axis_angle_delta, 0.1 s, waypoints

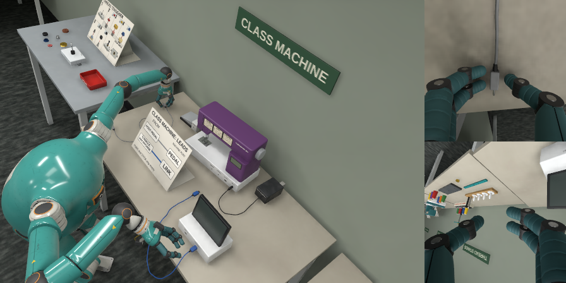R 571 -236 294, 81 0 -58, -17 96 -24, 31, tips 0 -25 145, 12 23 147, -12 23 147. L 214 820 17, 0 1 -100, -78 -63 0, 25, tips 0 21 145, 12 -21 146, -12 -21 146. Base. Camera 661 -821 1418, -5 71 -70, 97 20 13

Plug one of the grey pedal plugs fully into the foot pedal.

right position: 0.0 0.0 0.0; rotation: -0.05 0.98 -0.21 0.5; gripper: 3.0; thumb: 0.0 0.0 0.0; index: 0.0 0.0 0.0; middle: 0.0 0.0 0.0
left position: 0.1 0.0 -0.1; rotation: -0.35 -0.01 -0.94 0.6; gripper: 1.7; thumb: 0.0 -0.7 -0.2; index: 0.0 0.4 -0.1; middle: 0.0 0.5 -0.1
base: 0.0 0.0 0.0
